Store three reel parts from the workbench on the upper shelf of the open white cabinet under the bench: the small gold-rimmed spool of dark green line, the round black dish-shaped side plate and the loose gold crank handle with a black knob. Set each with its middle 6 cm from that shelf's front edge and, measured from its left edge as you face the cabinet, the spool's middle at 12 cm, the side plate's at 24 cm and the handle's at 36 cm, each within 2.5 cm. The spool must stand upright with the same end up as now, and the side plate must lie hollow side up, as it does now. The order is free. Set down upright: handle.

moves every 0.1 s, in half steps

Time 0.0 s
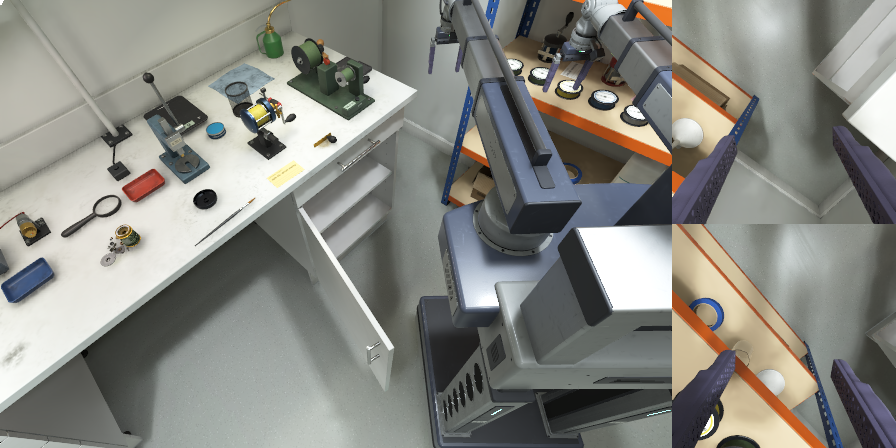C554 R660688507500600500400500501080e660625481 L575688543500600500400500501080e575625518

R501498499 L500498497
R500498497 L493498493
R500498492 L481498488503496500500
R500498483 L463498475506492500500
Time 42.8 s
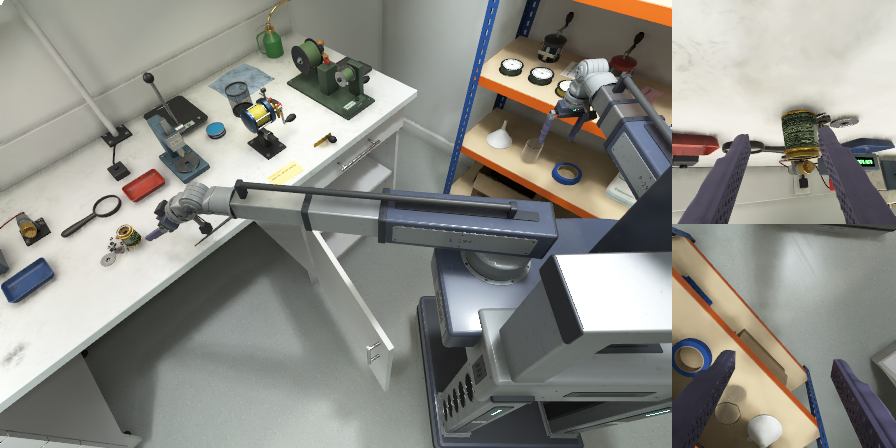C554 R660719482500600500400500501080e660656457 L354696394423562512484500401061e428656383

L474502475500498497500
L486500483
L494498494
L500498497500500500500
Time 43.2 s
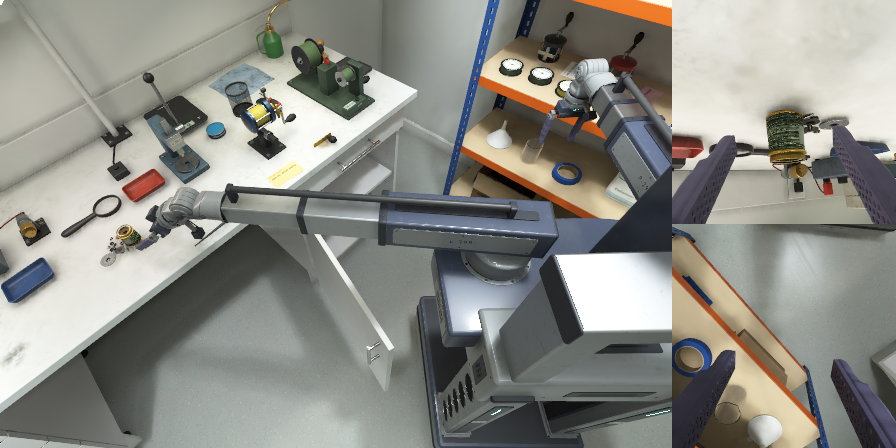C554 R660719482500600500400500501080e660656457 L350696391423563512485500401080e423656380

hold
hold
L492498503500500500494
L479502505500500497500
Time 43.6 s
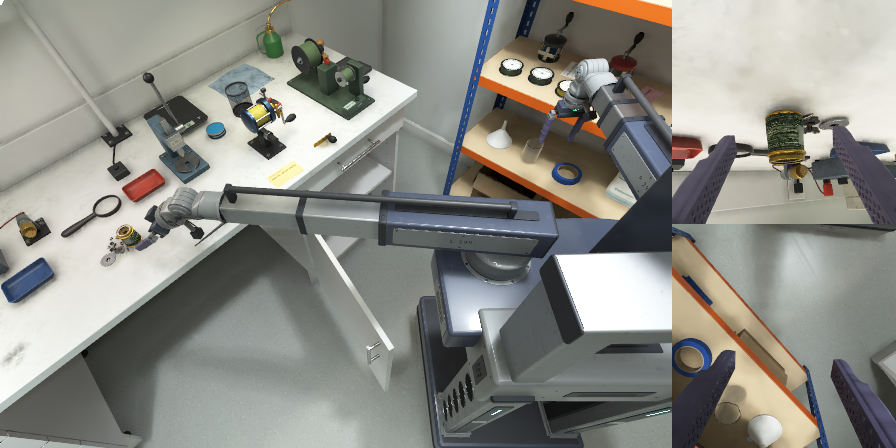C554 R660719482500600500400500501080e660656457 L349696391424564512485500401080e422656380

L459508508498500493500
L445512508498500490494
L442514508498500490500
L449516507498500487500
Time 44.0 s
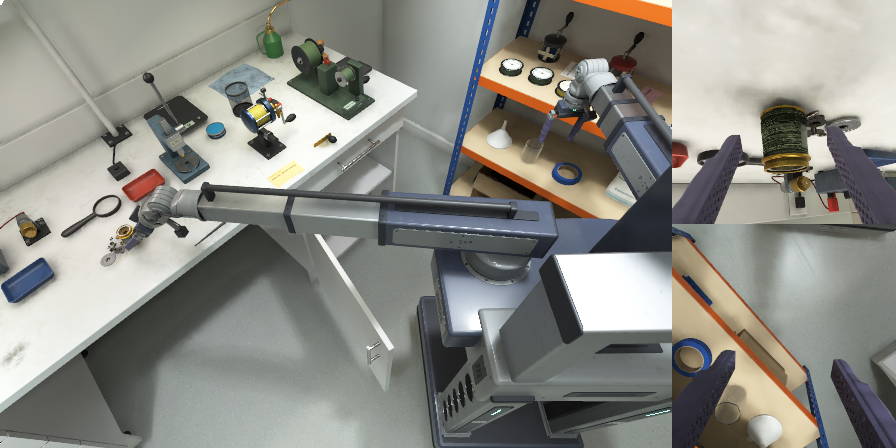C554 R660719482500600500400500501080e660656457 L338700393428569511485500401070e410656382

L463514506498500490500
L473510505500500492500
L483506503500500494500
L489504500499500496500
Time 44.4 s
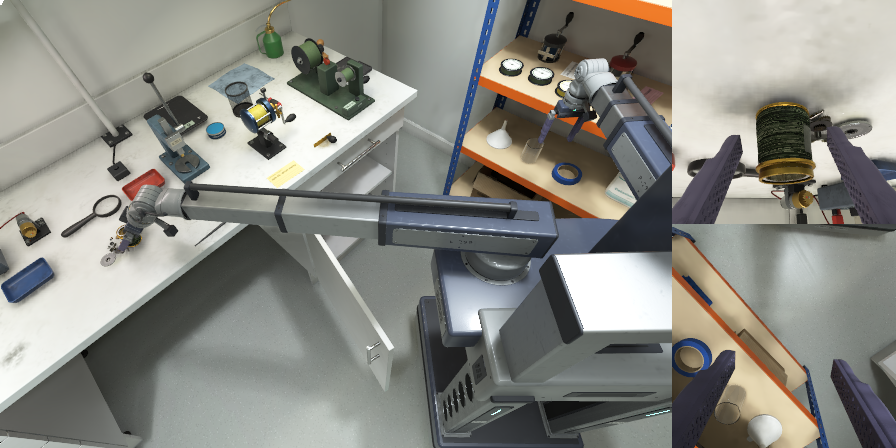C554 R660719482500600500400500501080e660656457 L332702394433573510485500401070e400656383

L493502502499500496500
hold
hold
L501496501
L500496500500500500494
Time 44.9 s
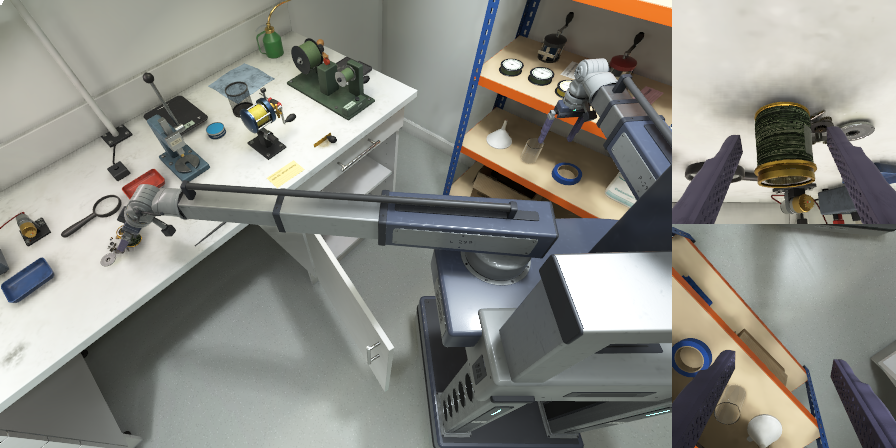C554 R660719482500600500400500501080e660656457 L331703394434574510485500401070e398656384

hold
L503496500
hold
hold
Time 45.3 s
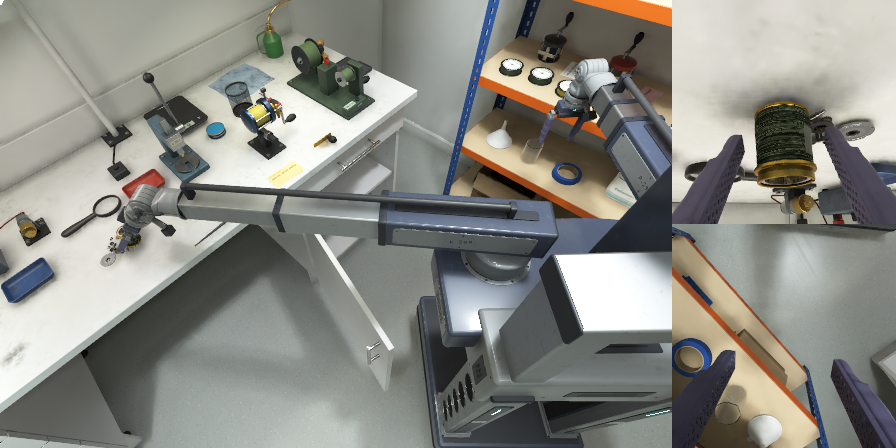C554 R660719482500600500400500501080e660656457 L331703394434574510485500401064e398656384

L503496500500500500494
hold
L503496500500500500494
hold
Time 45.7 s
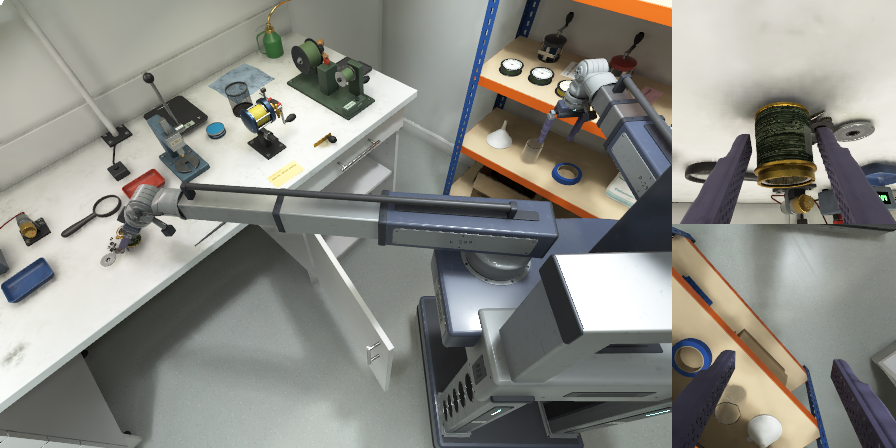C554 R660719482500600500400500501080e660656457 L331703394434574510485500401052e398656384

L500496500500500500494
hold
L501496501500500500494
hold
